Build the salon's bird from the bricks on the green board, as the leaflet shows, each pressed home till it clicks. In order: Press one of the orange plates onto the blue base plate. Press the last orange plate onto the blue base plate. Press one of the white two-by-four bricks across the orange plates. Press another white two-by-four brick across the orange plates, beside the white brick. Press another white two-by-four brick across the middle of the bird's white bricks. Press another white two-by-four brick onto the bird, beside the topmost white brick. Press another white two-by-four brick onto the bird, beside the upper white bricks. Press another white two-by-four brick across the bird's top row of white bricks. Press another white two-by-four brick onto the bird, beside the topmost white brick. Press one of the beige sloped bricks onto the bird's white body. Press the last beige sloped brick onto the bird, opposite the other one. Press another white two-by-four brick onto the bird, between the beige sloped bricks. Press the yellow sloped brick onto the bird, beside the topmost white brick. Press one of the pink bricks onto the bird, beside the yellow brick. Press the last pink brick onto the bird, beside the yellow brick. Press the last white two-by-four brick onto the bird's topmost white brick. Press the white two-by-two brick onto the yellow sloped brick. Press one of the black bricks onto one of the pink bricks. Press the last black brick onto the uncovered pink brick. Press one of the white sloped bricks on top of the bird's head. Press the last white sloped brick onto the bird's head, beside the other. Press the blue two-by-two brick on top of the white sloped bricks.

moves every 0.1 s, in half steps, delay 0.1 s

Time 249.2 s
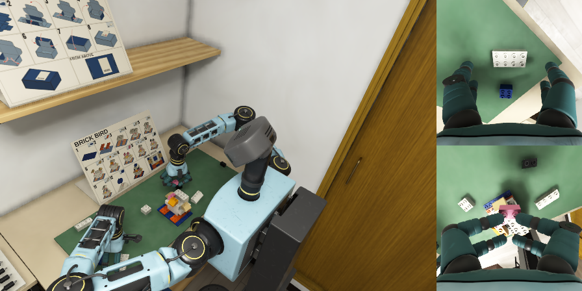C536 R486720467499600501589500545015t519486609i519516609m481512607r481489607e550652509 L443739393500600500501500400112t519566631i519434631m481434631r481566631e446664319

R537494441499454498500
R535498443497454499500
R532504446497458499500
R529508454497464499500
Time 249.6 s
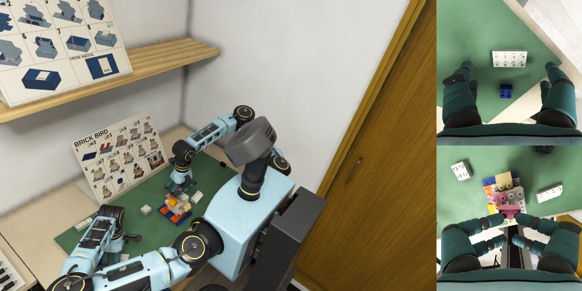C536 R492720457500600500573500568015t519486609i519516609m481512607r481489607e548652508 L443739393500600500501500400112t519566631i519434631m481434631r481566631e446664319

R523512462500472500500
R518514473500478500500
R513516483500486500500
R509514490
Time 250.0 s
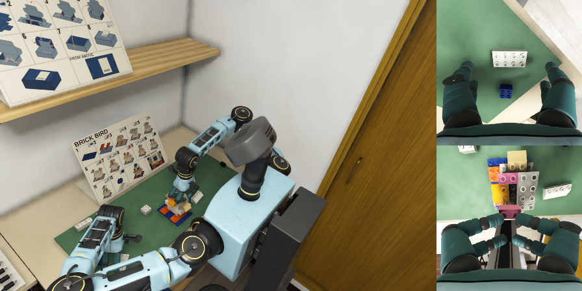C536 R495722452500600500562500578015t519486609i519516609m481512607r481489607e546653507 L443739393500600500501500400112t519566631i519434631m481434631r481566631e446664319

hold
hold
Rt500503499
hold
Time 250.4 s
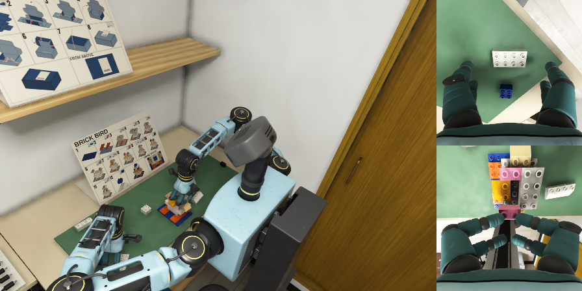C536 R496723451500600500561500579015t519486609i519516609m481512607r481489607e546653507 L443739393500600500501500400112t519566631i519434631m481434631r481566631e446664319

hold
R500502500499500498500 Lt500488500i500512500m500512500r500488500
R499504498
R499512498501500497500 Lt500489500i500511500m500511500r500489500
